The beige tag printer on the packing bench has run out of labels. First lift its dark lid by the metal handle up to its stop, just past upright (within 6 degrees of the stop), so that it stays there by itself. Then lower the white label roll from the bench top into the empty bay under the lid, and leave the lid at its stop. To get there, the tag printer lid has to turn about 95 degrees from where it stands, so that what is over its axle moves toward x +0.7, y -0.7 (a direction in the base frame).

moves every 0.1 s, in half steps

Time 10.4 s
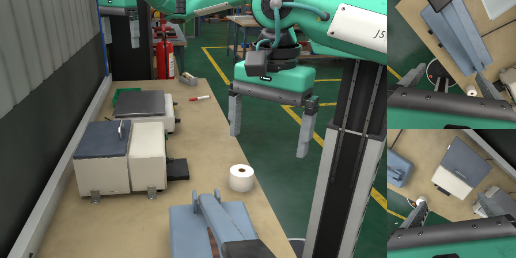C525 R449540482501600500423501564110e489519558 L529559365500600499423501563110e616526337

R504498502500500500493 L504498500
R504508504500496502500e503496506
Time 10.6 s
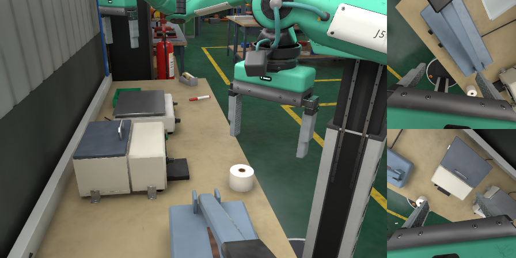C525 R449540482501600500423501564103e489519559 L529559365500600499423501563110e616526337

R505524508503490508487e509496513
R505546512503482514500e518502520
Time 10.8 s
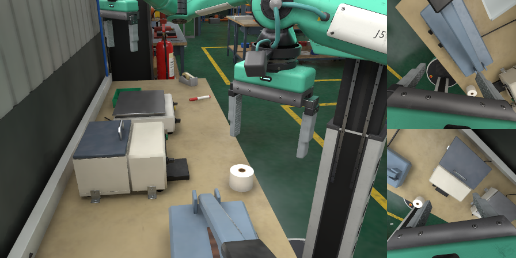C525 R449543482499600501421499561090e490519560 L529559365500600499423501563110e616526337

R506566516506474518484e527506529
R506584520506468521500e538522534
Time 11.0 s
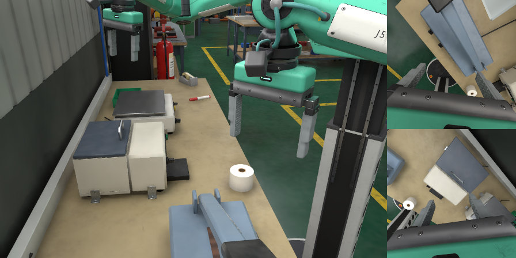C525 R450552484491600503415491551074e493521563 L530559365500600499423501563110e616526337

R506592521506466523483e545540532 L502498502
R506598521507464525500e551548529
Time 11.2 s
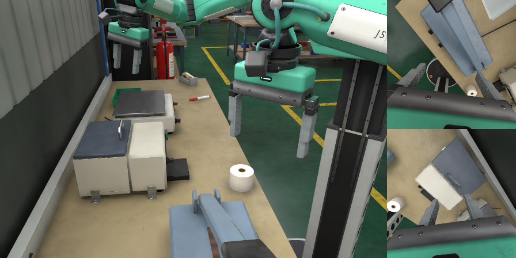C525 R450562487482598503410482540057e498525566 L529559365500600499423501563110e616526337

R502598520509462525485
R500598518509462525500
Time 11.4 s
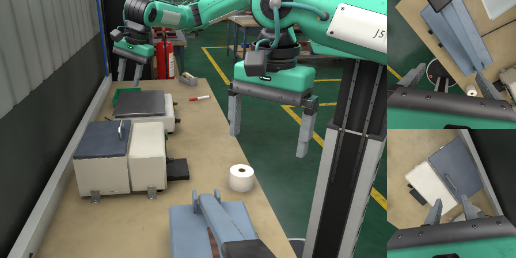C525 R450573489473596503407473526042e504530570 L529559365500600499423501563110e616526338

R498596516507464525494
R495588513506466523500
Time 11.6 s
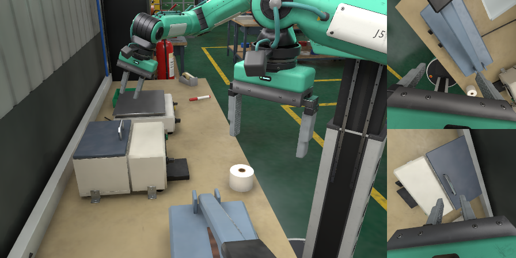C525 R449584491464593501408464514036e509533573 L529559365500600499423501564110e616526338

R491578509506470521500
R486566505504474520500
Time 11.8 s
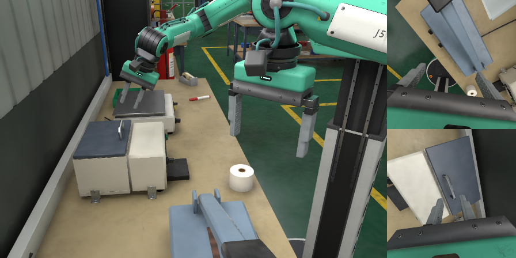C525 R448592491457590499410457503036e512534574 L529559365500600499423501563110e616526338

R484554504504478516500
R486540501503484512500
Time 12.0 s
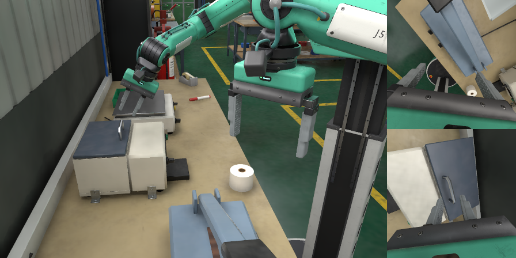C525 R446597492453588497412453496036e514535575 L529559365500600499423501563110e616526338

R488528499501488508500
R494516499501494506500
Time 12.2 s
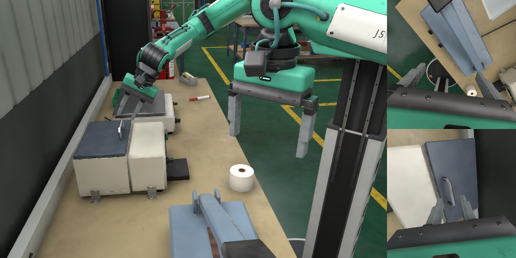C525 R444600492451587495413451492036e514535575 L529559365500600499423501563110e616526338

hold
hold
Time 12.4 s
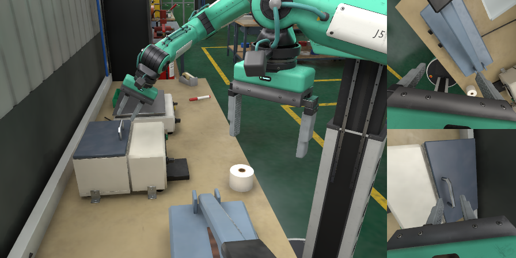C525 R444601491450587496414450492036e514536575 L529559365500600499423501563110e616526338

hold
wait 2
R504494502
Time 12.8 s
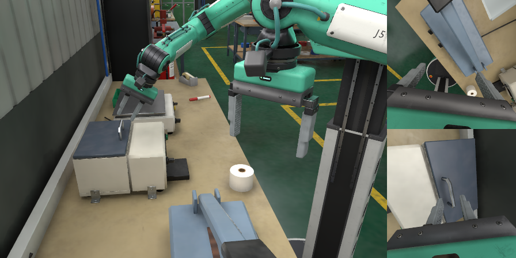C525 R444600491450587496414450492036e514536575 L529559365500600499423501563110e616526338

hold
hold
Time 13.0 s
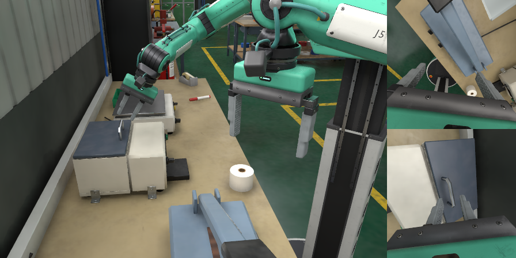C525 R444600492450587496414450492036e515536575 L529559365500600499423501563110e616526338

hold
R494514503
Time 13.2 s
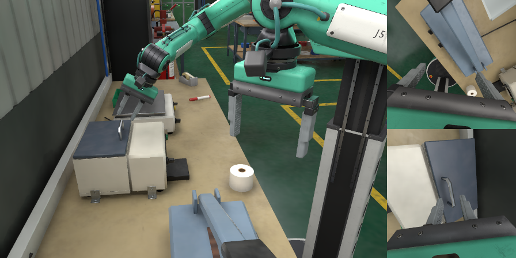C525 R444600492450587496414450492036e515536575 L529559365500600499423501563110e616526338

R484530504
R478538502
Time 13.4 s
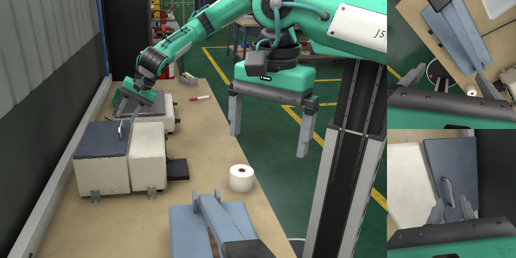C525 R443603492450587496414450492036e514537574 L529559365500600499423501563110e616526338

R478536500500498500500
R484530500
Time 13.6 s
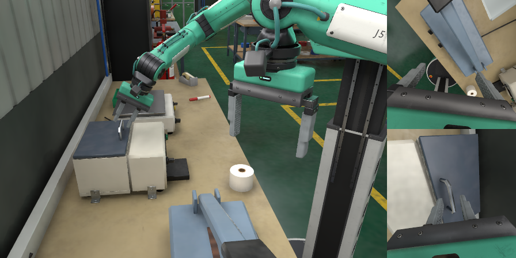C525 R440608492450587495414450492036e513538573 L529559365500600499423501563110e616526338

R490518501498500500472
R496508500
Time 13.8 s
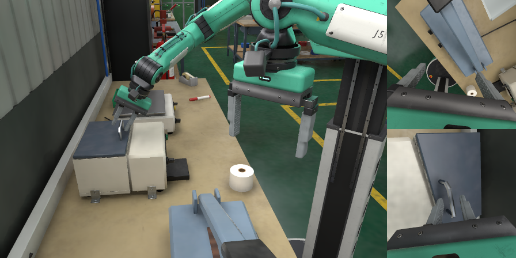C525 R438610492450587495414450492025e513539572 L529559365500600499423501563110e616526338

hold
hold
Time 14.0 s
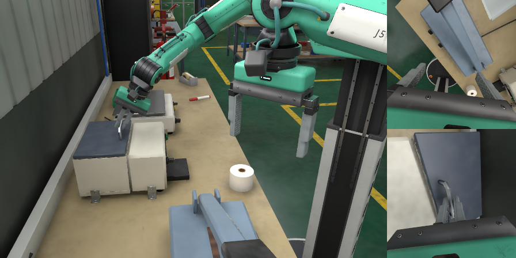C525 R438611492450587495414450492010e513539572 L529559365500600499423501563110e616526338

hold
R498488500
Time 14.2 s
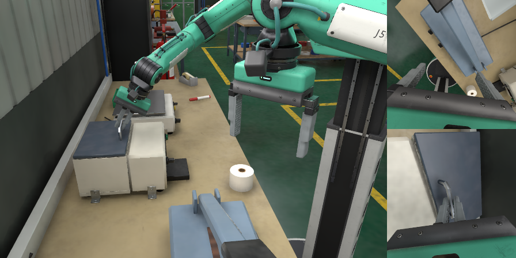C525 R438611492450587495414450492010e513539572 L529559365500600499423501563110e616526338

R494476499
R484458500502500498500
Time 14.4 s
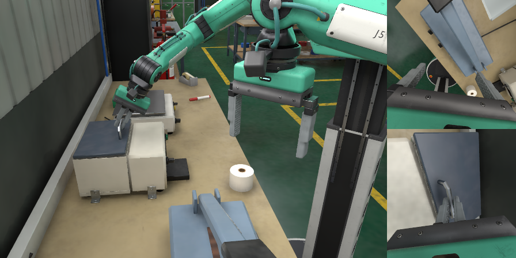C525 R437609492451587495413451492010e512538572 L529559365500600499423501563110e616526338

R476448498502500496500
R466440497501500494500
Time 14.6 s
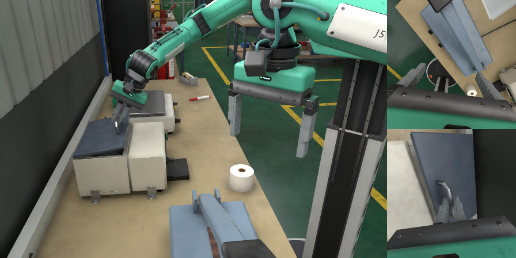C525 R435604492453588495412452492010e509535571 L529559365500600499423501563110e616526338

R457440496501500490500
R447442495501498488500
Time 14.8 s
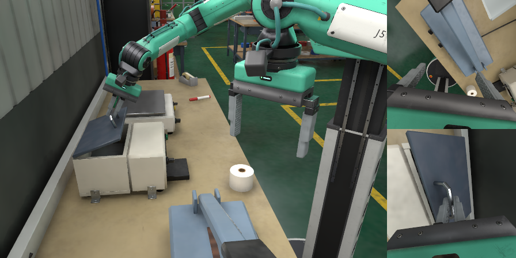C525 R432600491455589496411455492010e505531570 L529559365500600499423501563110e616526338

R441448496501498488500
R437456494503500486500
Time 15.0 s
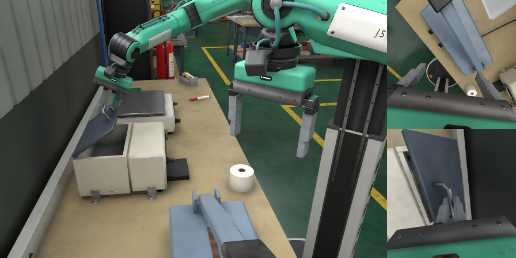C525 R425593491461592496409460491010e500527568 L530559365500600499423501564110e616526338

R433464497502500484500
R431472497502500484500
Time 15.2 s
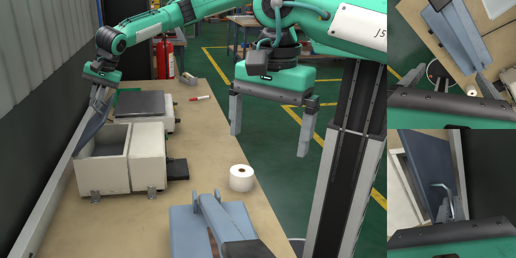C525 R420590490465594497407465491010e494522564 L530558365500600499423501563110e616526338

R432480499502500484500e464526443
R434488499502500484500e469552431
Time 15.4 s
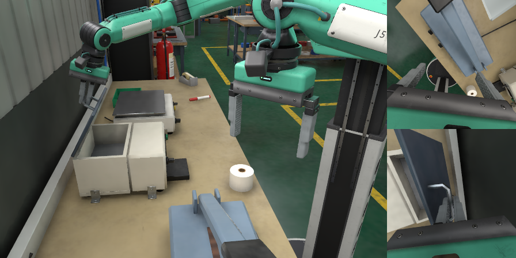C525 R411587489473596497404472491010e490524558 L529559365500600499423501563110e616526338

R436494500502500482500
R442500502500500484500
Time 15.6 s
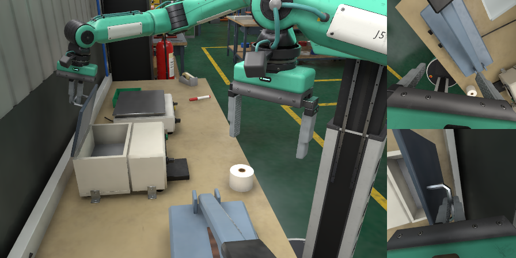C525 R404587488480598498403480491010e487529550 L529559365500600499423501563110e616526338

R450504501501500486500
R460504502503500488500
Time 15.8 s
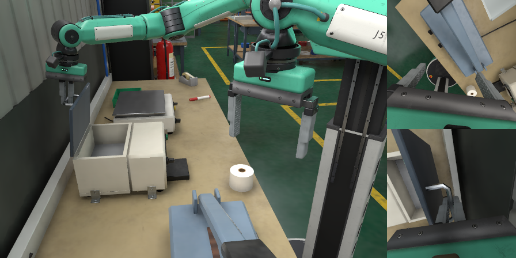C525 R400587487484599498402484491010e484532542 L529559365500600499423501563110e616526338

R468506503503500490500
R476504504501500494500
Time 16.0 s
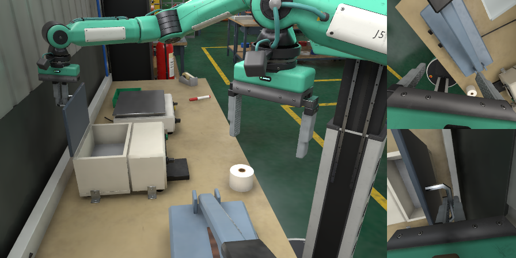C525 R395589487491600499401490490010e481533536 L529559365500600499423501563110e616526338

R484502506502500496500
R491500507
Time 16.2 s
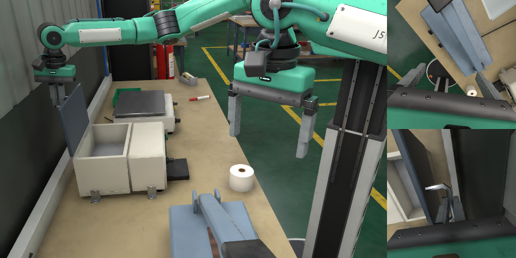C525 R393589487493600499401493490010e480534532 L529559365500600499423501563110e616526338

hold
hold
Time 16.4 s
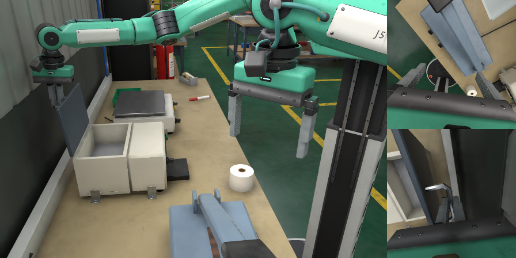C525 R392590487493600499401493490010e480534531 L529559365500600499423501563110e616526338

hold
R503496506500500502516 L504498502
hold
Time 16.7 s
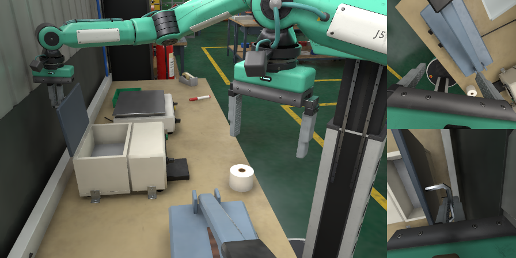C525 R392590487493600499401493490010e480534531 L529559365500600499423501563110e616526338

hold
hold
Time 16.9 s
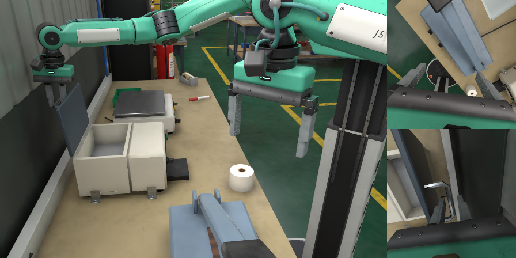C525 R392590488493600499401493490026e480533531 L529559366500600499423501564110e616526338

R506486499500500500500
R506462499 L504498498
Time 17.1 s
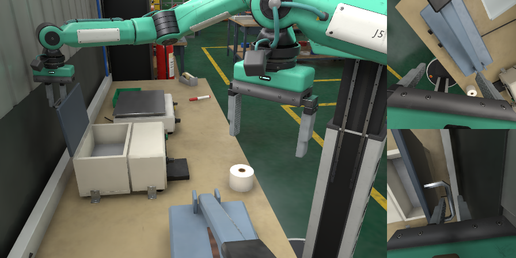C525 R392589488493600499401493490026e480533532 L529559365500600499423501564110e616526337

R512436499
R528418499
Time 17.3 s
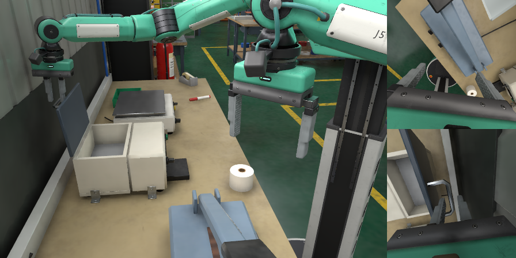C525 R393583487493600499401493490026e479531533 L529559365500600499423501563110e616526337

R554422499
R586450493500502498500
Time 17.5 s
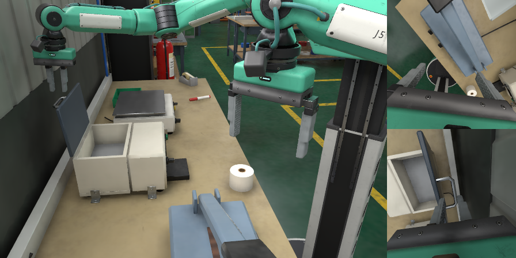C525 R397575487492600499401492490026e480528538 L529559365500600499423501563110e616526337

R609480489 L504498502
R619502488
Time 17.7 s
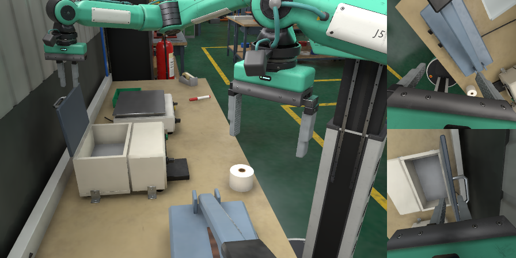C525 R408572486493600499401493491026e483526546 L529559365500600499423501563110e616526337

R619516488500502498512
R617526488500502496500
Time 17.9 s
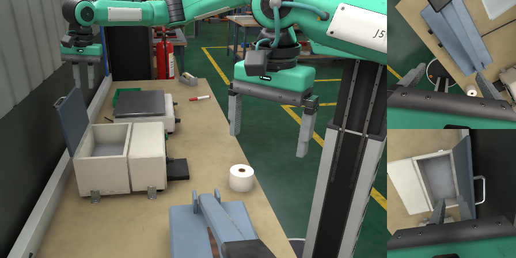C525 R420574485493600500401493492038e487522554 L529559365500600499423501563110e616526338

R615530488500502496517e531492545
R613534489e532510535
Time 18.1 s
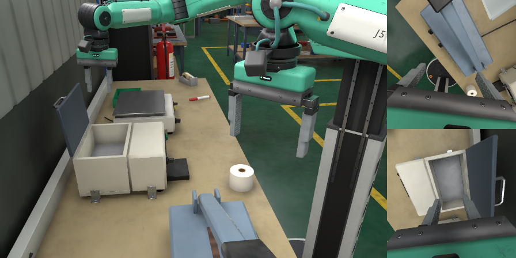C525 R431577484494600500401494492055e490521559 L529559365500600499423501563110e616526338

R614538491500502496517
R614540491
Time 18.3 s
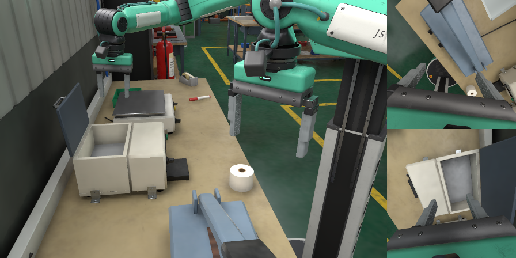C525 R440580483494600500400494493065e494523563 L529559365500600499423501563110e616526338

R612540491500502496516
R612538491
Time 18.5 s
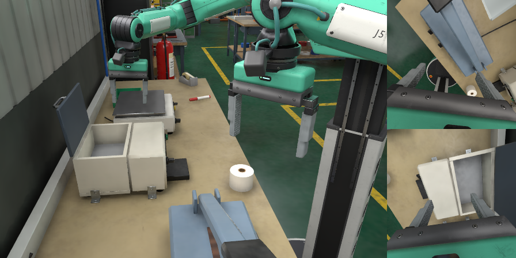C525 R451584482495600500400495493082e498526565 L529559365500600499423501563110e616526338

R612538491500502498522
R609540489
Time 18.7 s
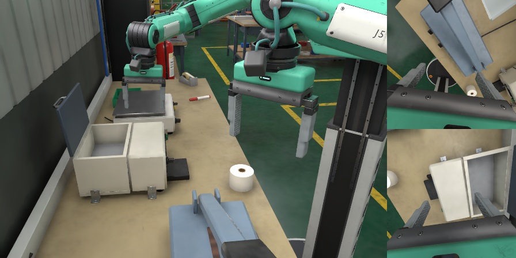C525 R463588481496600500400496494098e501530567 L529559365500600499423501564110e616526338

R609540489500502498500
R610540491
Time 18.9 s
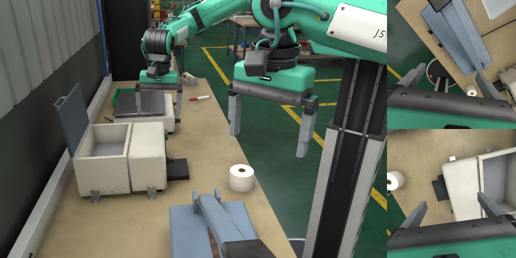C525 R477594479496600500400496495110e505533569 L529559365500600499423501563110e616526338

R610538491500500496500
R610540491500502496500
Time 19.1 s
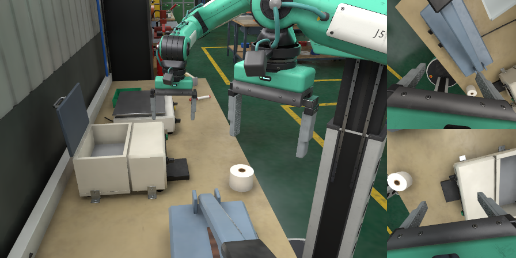C525 R488598478497600500400497495110e508536569 L529559365500600499423501563110e616526338

R610540491e536548498
R609540489e540554498
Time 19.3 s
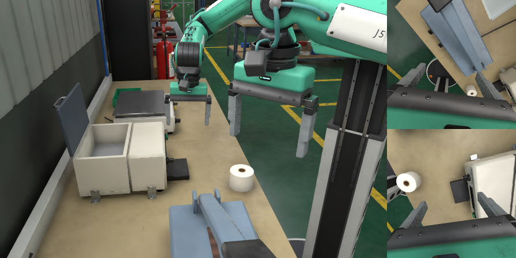C525 R499602477497600500400497496110e511541570 L529559365500600499423501563110e616526338

R609538489500502498500e544556494
R607540489e548558493
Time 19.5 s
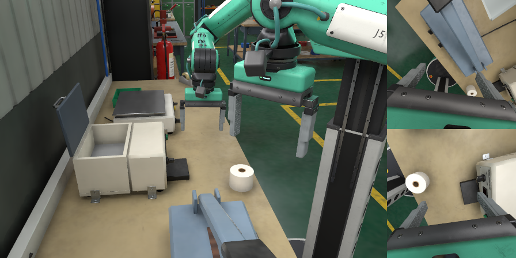C525 R507606477497600500400497497110e516546569 L529559365500600499423501563110e616526338

R606546491500502498500
R602552492500502498500
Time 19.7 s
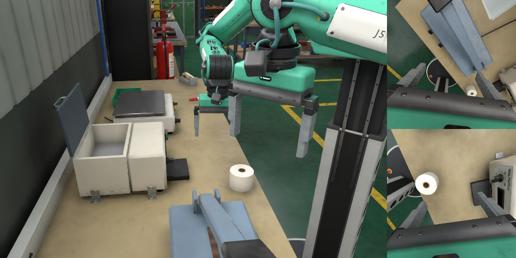C525 R521612475498600500400498498110e522552568 L529559365500600499423501563110e616526338

R592556491
R578560492500502498500
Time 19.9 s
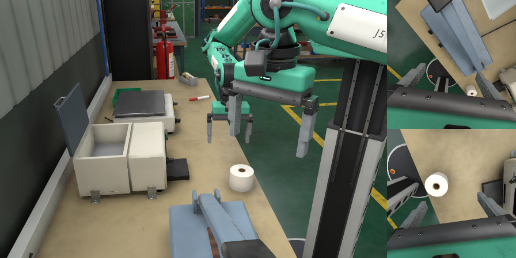C525 R531618474499600500400499498110e528558567 L529559365500600499423501563110e616526338

R560560494
R540558498500500498500
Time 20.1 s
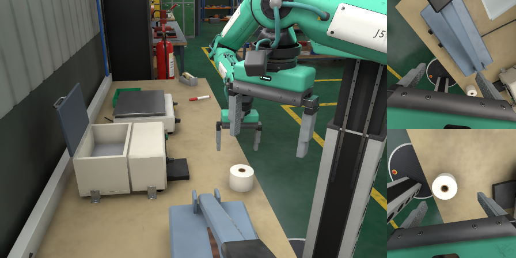C525 R537624474499600500400499499110e533561566 L529559365500600499423501563110e616526338

R524550498
R512538499
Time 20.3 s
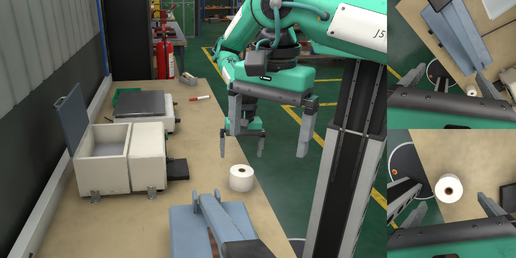C525 R540629473500600500400500499110e535563566 L529559365500600499423501563110e616526338

R506524499
R504510502
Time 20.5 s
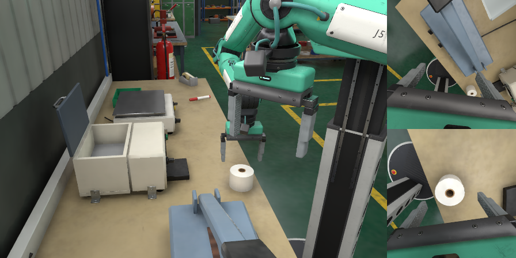C525 R540633473500600500400500498110e536564565 L529559365500600499423501563110e616526338

hold
hold
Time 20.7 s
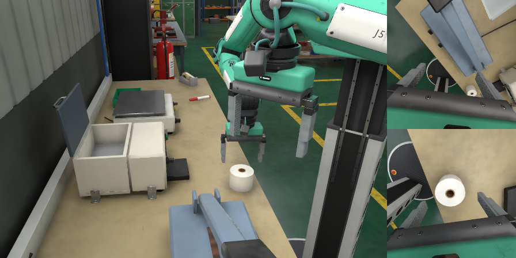C525 R541633473500600500400500498110e536564565 L529559365500600499423501564110e616526338

hold
R504512500
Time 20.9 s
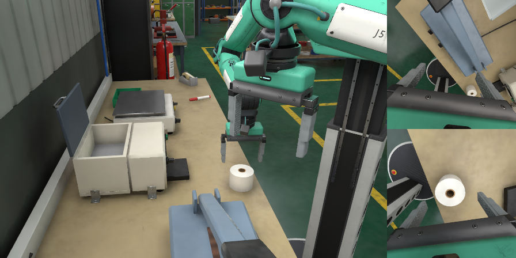C525 R541633473500600500400500498110e536564565 L529559365500600499423501563110e616526338

R506530499500502500500
R506546499
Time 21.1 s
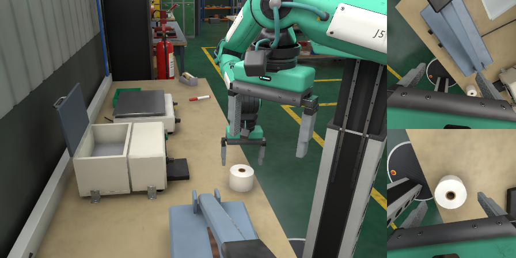C525 R541636473500600500400500499110e537565565 L529559365500600499423501563110e616526338

R504552500
R502550502
